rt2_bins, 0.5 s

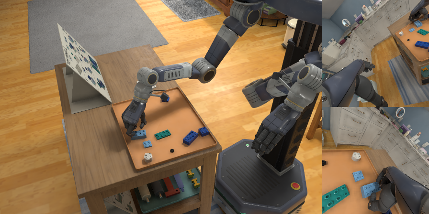R 660 -175 30, 0 0 -100, 93 37 0, 20, tips 17 22 107, 17 71 108, 7 44 74, -10 40 66, -21 39 59. L 382 239 180, 0 0 -100, -100 0 0, 96, tips 15 12 123, 21 -106 124, 4 -106 125, -13 -107 122, -28 -104 102. Camera 1009 638 920, -38 -65 -65, -84 53 -5

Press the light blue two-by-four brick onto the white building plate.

0 128 128 122 128 128 128 201 128 128 128 128 128 128 128 128 128 128 128 128 128 128 128 128 128 128 128 128 128 0 128 128 128 128 128 128 128 128 128 128 128 128 128 128 128
